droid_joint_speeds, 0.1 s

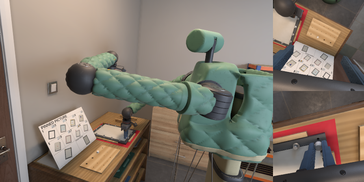R joints 49 61 -81 124 58 -79 76, 545 -274 75, 0 0 -100, 20 98 0, 16. L joints 99 21 -85 110 -79 95 -90, 634 -97 510, 0 0 -100, 0 100 0, 110. Torso joints 857. Base. Camera 317 983 794, 13 -96 -25, -99 -15 6

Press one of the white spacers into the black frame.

[0.00, 0.00, 0.00, 0.00, 0.00, 0.00, 0.00, 1.00, 0.00, 0.00, 0.00, 0.00, 0.00, 0.00, 0.00, 0.00, 0.000, 0.000, 0.000, 0.00]
